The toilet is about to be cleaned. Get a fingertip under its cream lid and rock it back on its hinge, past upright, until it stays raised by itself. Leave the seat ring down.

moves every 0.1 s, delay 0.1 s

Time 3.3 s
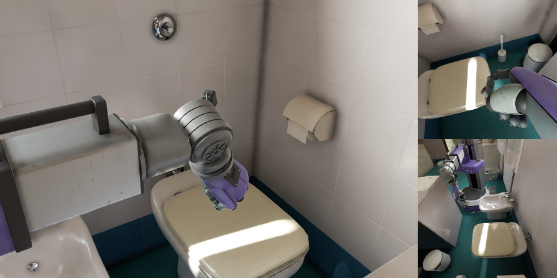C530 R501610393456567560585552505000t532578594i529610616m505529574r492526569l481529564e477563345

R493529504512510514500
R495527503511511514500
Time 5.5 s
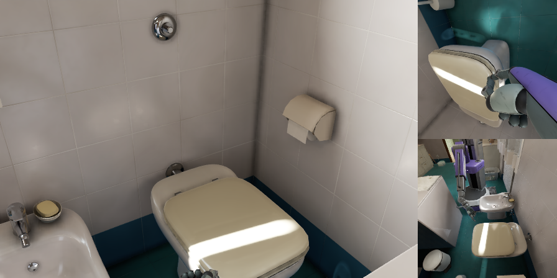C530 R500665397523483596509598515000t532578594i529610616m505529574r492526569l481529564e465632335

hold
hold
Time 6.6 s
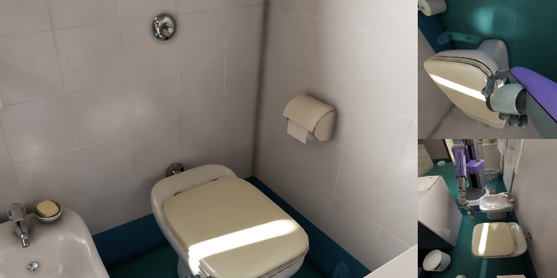C530 R501668397529483594505598517000t532578594i529610616m505529574r492526569l481529564e464634335

R508512510
R505510509
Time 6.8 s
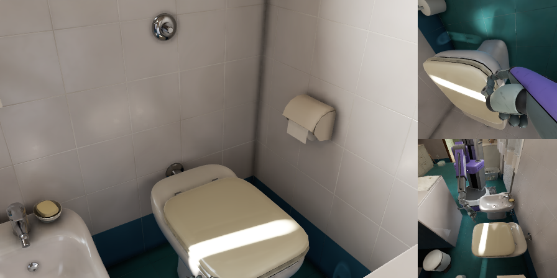C530 R502670398529482594505598517000t532578594i529610616m505529574r492526569l481529564e466636336

R504507507
R503506506
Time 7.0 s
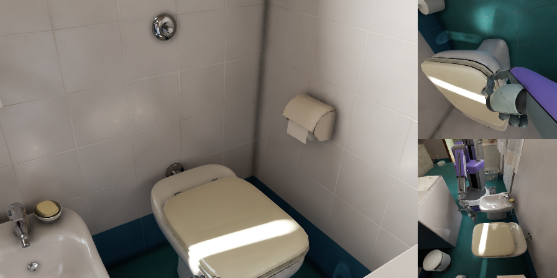C530 R503672400529482594504598517000t532578594i529610616m505529574r492526569l481529564e467638338

R503505505
R503503505
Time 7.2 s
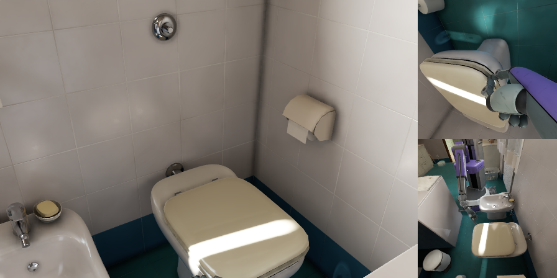C530 R504673401529482594504598517000t532578594i529610616m505529574r492526569l481529564e468640339

R503500505
R502498505
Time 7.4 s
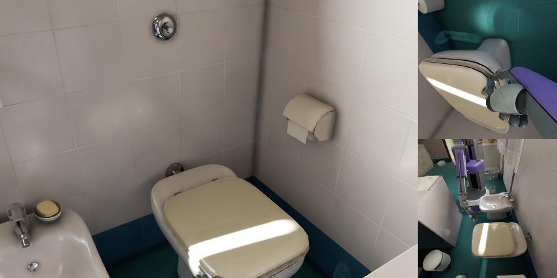C530 R505674402529482594504598517000t532578594i529609617m505529574r492526569l481529564e469641340

R502496504501500499500i501502499
R502495503503500499500i501502499
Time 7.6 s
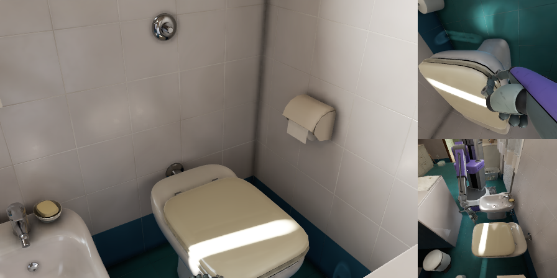C530 R505674403529483594504599517000t532578594i528609616m505529574r492526569l481529564e469640341

R501493502505500498500i502502499
R501492501506499498500
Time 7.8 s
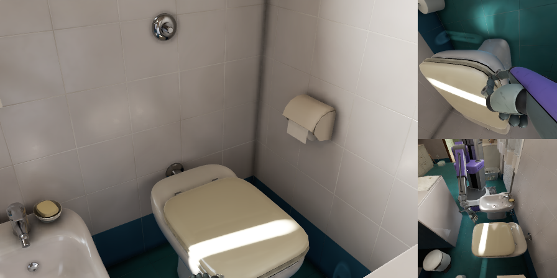C530 R505674403529482594504598517000t532578594i528611615m505529574r492526569l481529564e469640341

R501491500507499497500
R500490498509499497500
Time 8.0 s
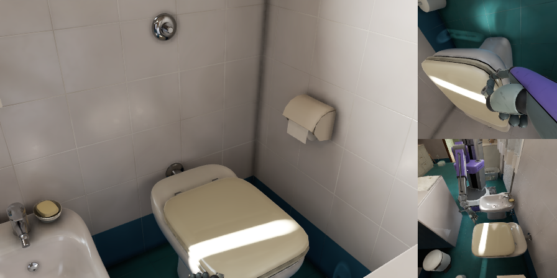C530 R505672403529480594505598520000t532578594i528615613m505529574r492526569l481529564e468640340

R500489498510500497500i502495502
R500488497511500496500i502492504
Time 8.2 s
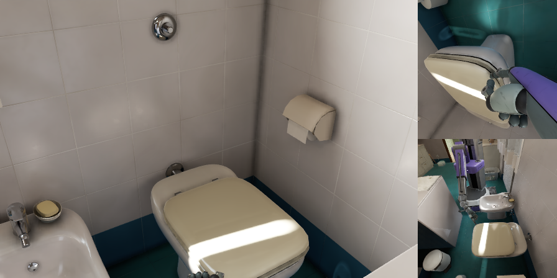C530 R505671403528476593506597524000t532578594i529618612m505529574r492526569l481529564e468641339

R499486497511500495500i501488506
R499486497511500495500i501485508
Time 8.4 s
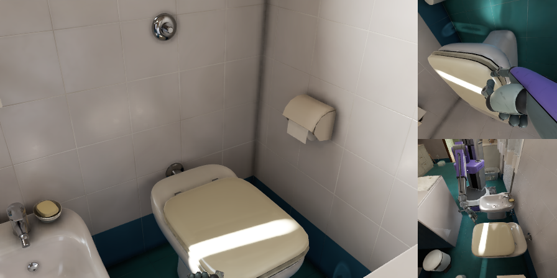C530 R504669402528470591508595530000t532578594i529622609m505529574r492526569l481529564e468642338

R500489498508500496500i501483508
Ri501482509
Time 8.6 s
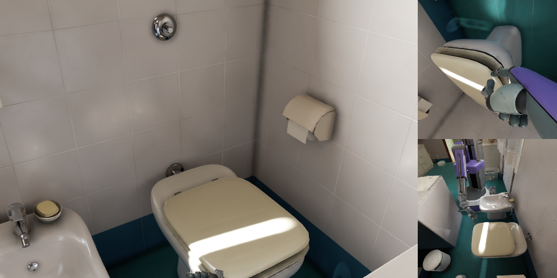C530 R504667401527465590509594534000t532578594i529622609m505529574r492526569l481529564e467644337

Ri501482508
Ri501481508
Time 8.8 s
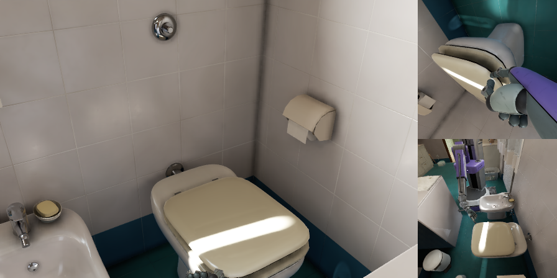C530 R504666400527461588511592537000t532578594i529618611m505529574r492526569l481529564e467644336

Ri502484506
R501494502505500498500i502483506
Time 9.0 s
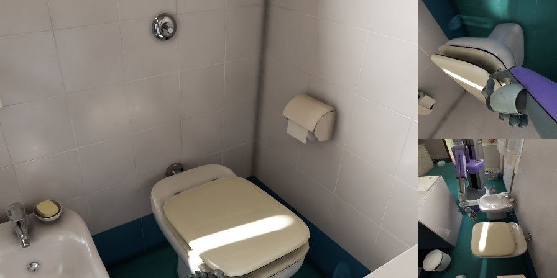C530 R504666400527461588511592537000t532578594i528615613m505529574r492526569l481529564e467644336

R499489502509500496500i502484505
R497484502513500495500i502484505
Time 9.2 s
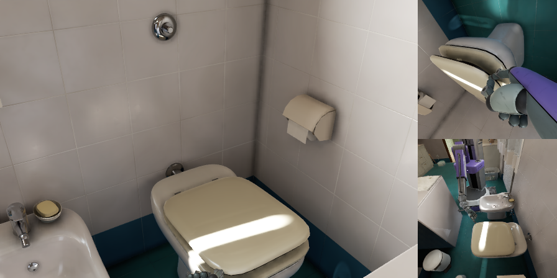C530 R504666400527460588511592538000t532578594i528612615m505529574r492526569l481529564e467644336

R496479502516499493500
R497476503518499493500
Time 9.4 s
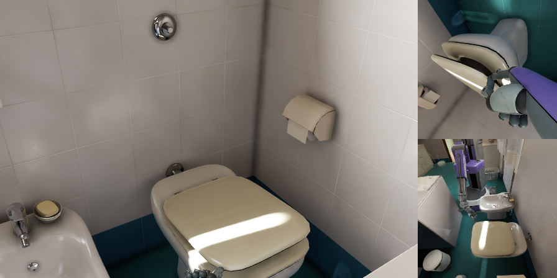C530 R503664400526454585513589544000t532578594i529608616m505529574r492526569l481529564e466646336

R497473503518498493500
R496470505517498494500i500491502
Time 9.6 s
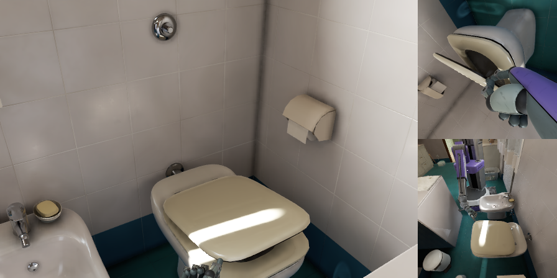C530 R502659399524445580516584552000t532578594i529603618m505529574r492526569l481529564e466647335

R495466508516497494500
R494463511515497495500i500495501
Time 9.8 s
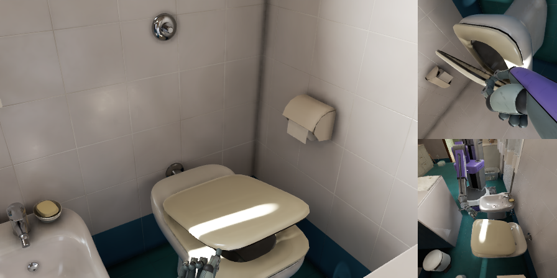C530 R501654400521437575517578561000t532578594i529601619m505529574r492526569l481529564e466648336

R493461514513496495500i501499500
R492459518512495496500i501501500
